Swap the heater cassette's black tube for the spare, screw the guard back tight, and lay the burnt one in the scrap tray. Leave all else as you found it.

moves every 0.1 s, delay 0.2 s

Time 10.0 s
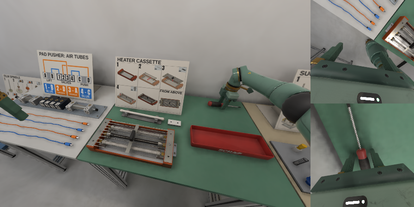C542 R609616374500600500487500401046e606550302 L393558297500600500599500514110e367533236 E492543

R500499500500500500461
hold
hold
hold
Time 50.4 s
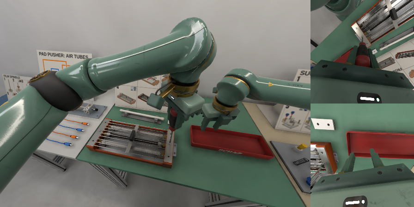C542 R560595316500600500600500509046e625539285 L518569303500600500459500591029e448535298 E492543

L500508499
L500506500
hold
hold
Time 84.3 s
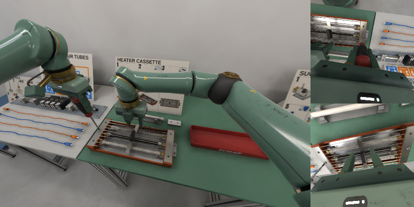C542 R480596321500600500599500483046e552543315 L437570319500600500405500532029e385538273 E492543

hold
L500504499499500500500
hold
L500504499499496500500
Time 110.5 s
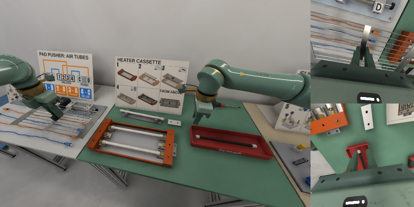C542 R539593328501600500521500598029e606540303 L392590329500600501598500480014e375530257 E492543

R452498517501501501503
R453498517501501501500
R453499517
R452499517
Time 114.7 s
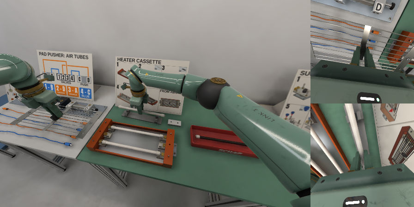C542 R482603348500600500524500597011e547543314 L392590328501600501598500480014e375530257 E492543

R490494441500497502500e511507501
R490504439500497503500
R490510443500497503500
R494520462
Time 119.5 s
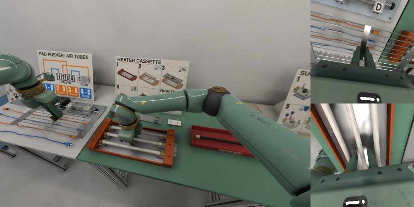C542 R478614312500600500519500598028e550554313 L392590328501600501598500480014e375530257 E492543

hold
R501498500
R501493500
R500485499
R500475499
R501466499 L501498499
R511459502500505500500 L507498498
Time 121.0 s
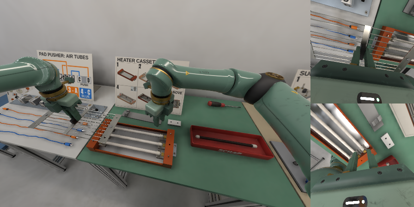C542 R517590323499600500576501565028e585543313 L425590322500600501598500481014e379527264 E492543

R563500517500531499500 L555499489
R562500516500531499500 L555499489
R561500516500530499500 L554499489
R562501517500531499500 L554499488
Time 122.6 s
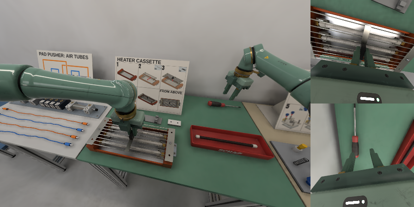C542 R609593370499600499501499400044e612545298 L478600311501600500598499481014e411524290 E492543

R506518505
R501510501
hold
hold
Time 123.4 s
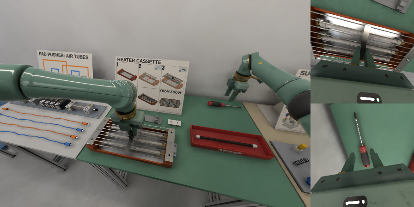C542 R613601373500600500487500401044e608548301 L478601312501600501598499480014e411525290 E492543

L501501502
L499500500
L497499498
L497498497
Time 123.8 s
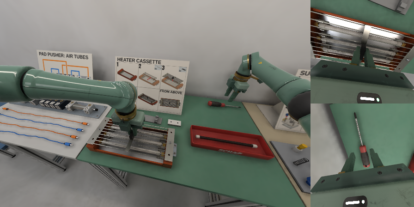C542 R613601373500600500487500401044e608548301 L478602312501600501598500480014e411525290 E492543

L500499496
L503499497
L504499499
L502499502
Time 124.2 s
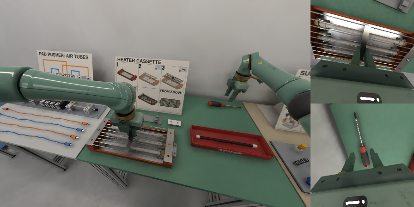C542 R613601373500600500487500401044e608548301 L478602311501600501598500480014e411525290 E492543

L500499503
L497499502
L496498499
L497499496
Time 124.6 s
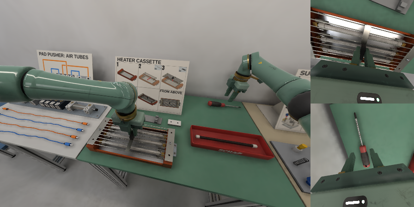C542 R613601373500600500487500401044e608548301 L478602312501600501598499480014e411525290 E492543

L500499495
L503499497
L504499500
L503499502
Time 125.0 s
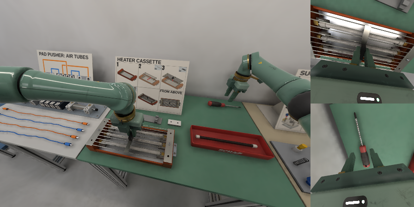C542 R613601373500600500487500401044e608548301 L478602311501600501598500480014e411525290 E492543

L500499503
L497498502
L496498499
L498499497
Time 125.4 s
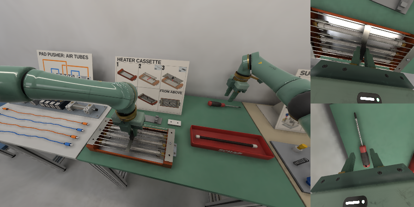C542 R613601373500600500487500401044e608548301 L478602312501600501598499480014e411525290 E492543

L500499496
L502499497
L503499500
L502500501
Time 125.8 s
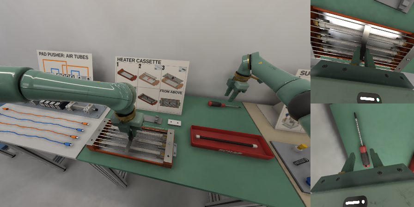C542 R613601373500600500487500401044e608548301 L478602311501600501598500480014e411525290 E492543

L500500501
hold
L499500499
hold
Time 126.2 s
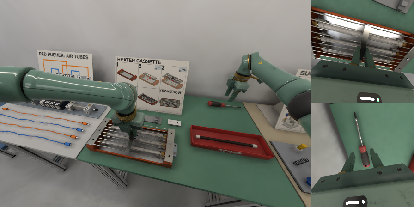C542 R613601373500600500487500401044e608548301 L478602312501600501598500480014e411526290 E492543

hold
hold
L500501500
L500503500
L500504499
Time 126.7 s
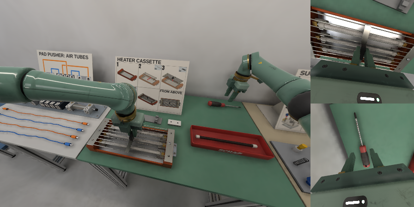C542 R613601373500600500487500401044e608548301 L478603312501600501598500481014e411526291 E492543

L500502499
hold
hold
R498504499 L500500499500500500526
R495509500 L500499499
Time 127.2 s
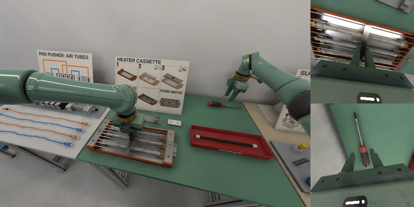C542 R613601373500600500487500401044e608548301 L478604312501600501598500481014e411527291 E492543

R492517501500501500500
R491523501 L500498500
R494524500 L500492500
R498521499 L499483500501499500500
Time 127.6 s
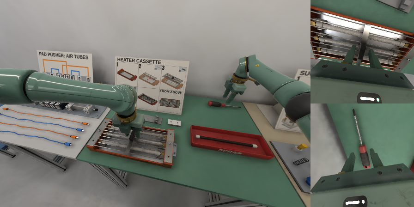C542 R610606374500600500487500401044e607552301 L478604312501600501598500481040e411527291 E492543

R500516499 L495469502502498499500
R500511499500500500460 L488459506503497497506
R500505499500500500460 L473462513505494493500
R500500500500500500460 L459469519508490489504
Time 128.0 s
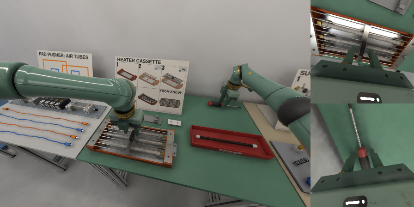C542 R609615374500600500487500401044e605555302 L476594313502600503598499482040e407519287 E492543

R499499500500500500490 L452472523509488486500
R499499499500500500490 L451473524509488486505
R500499499500500500490 L452473524509488486500
L454473523508489486504
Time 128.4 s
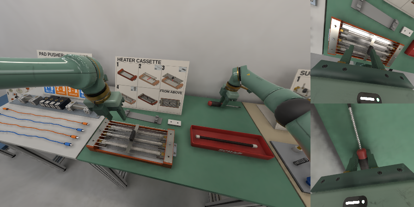C542 R609616374500600500487500401027e605556302 L456579323520596518598480498055e386521271 E492543

L456475521507490486500
L460478519506491487500
L471483514505493491500
L483490508503496495500
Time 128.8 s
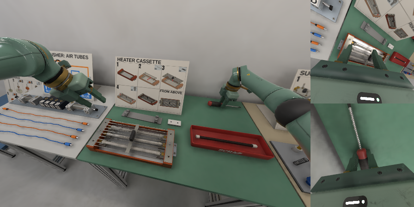C542 R609616374500600500487500401027e605556302 L437568332536587533591459509059e375527256 E492543

L493495504501498497500
hold
hold
hold
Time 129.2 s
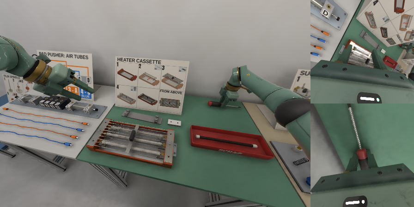C542 R609616374500600500487500401027e605556302 L432565335539585536588454512059e373528253 E492543

R500492500
R500482500
R500468499
R498456497
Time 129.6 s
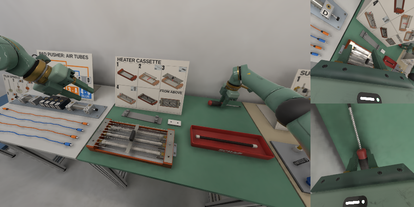C542 R609611374500600500487500401027e605554302 L433565335539585536588454512059e373528253 E492543

R491450490
R482451481500499501500
R472461471499499503500
R464471463499499504500
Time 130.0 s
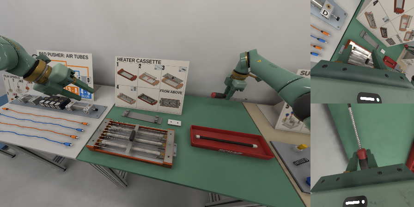C542 R605593370500600501487501401027e612545298 L433565335539585536588454512059e373528253 E492543

R460477460499499504500
R458479458498499505500
R458480459498499505500 L499499499
R458481460499499505500
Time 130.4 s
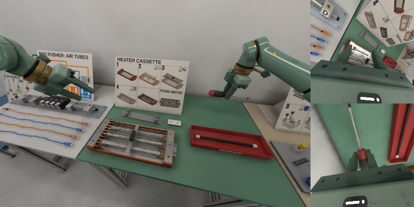C542 R589582354494600501488500401027e621544290 L433565335539585536588454512059e373528253 E492543

R455483464499498506500e501506498
R450486469498497508500
R444490475498497510500
R440494481499497512500
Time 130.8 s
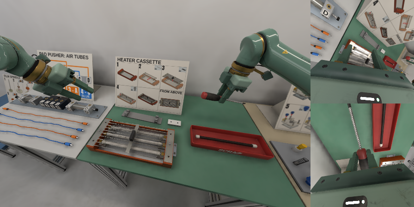C542 R569575339486599499491498400027e622546289 L432565335539585536588454512059e373528253 E492543

R438496487500496514500
R438498490500496515500 L501499499
R436498490500496515500 L506496497499501499500
R436498490500496515500 L512493494498502497500
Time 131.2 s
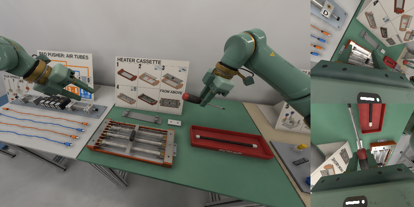C542 R540573332466594497498496400027e613553296 L433565334539585536588454512059e373528253 E492543

R437497491500497516500 L523487490496504495500
R437497491500497516500 L533481485494507492500
R438497491501497515500 L542475482492508490500
R438497491501497515500 L546473480491509489500
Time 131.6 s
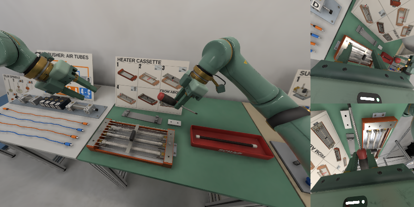C542 R512572328447585495504496400027e598564303 L444559330549583526584447509059e375526256 E492543

R442497491501497514500 L549475479491509488500
R449497492502498513500e463524502 L549480480491509489500e514492518
R463498494501499510500 L543495487494507492500e513495518
R477498496500499506500 L536510494497504495500e511504516
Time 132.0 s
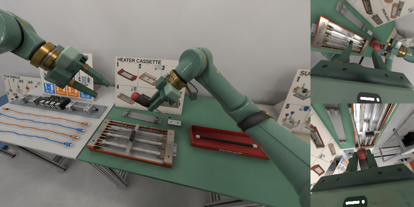C542 R489571324433574494508500400027e582573306 L465549321564577509576436506059e380522263 E492543

R488499498 L528519497
L520520500
R499499499501500501500 L518519501
L517518501
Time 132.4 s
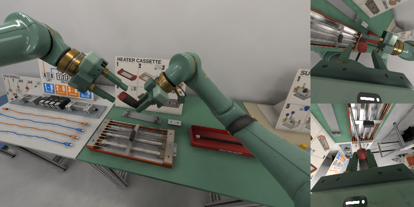C542 R485571323430571493509500400027e577576306 L476557321566575506575434506059e385524269 E492543

L514516500
L510512500
L506506500
hold
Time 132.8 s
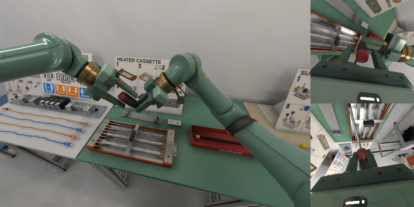C542 R485571323430571494509500400027e577576306 L482563321566575506574433506059e387526273 E492543

hold
hold
L502502500500500500494
L505505500500500500487
L506506500
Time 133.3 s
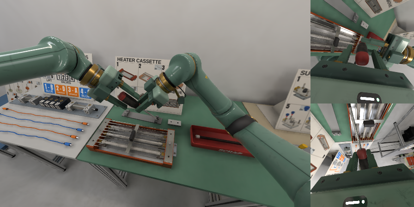C542 R485571323430571494509500400027e577576306 L482564321566575506574433506053e388527274 E492543

L505505500
L503503500
hold
hold
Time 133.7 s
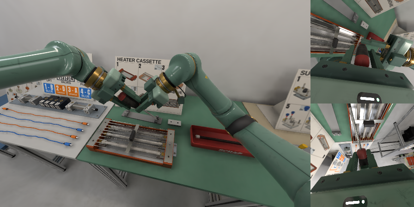C542 R485571323430571494509500400027e577576306 L484566322566575506574433506046e389527275 E492543

L500500499500500500460
L500500499500500500460
L500499499500500500465
hold
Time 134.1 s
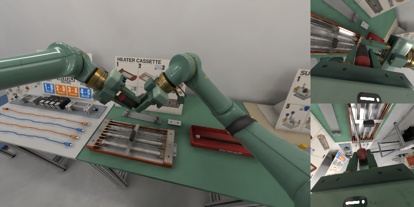C542 R485571323430571494509500400027e577576306 L484566322566575506574433506029e389528275 E492543

hold
hold
R500500500500500500519
hold
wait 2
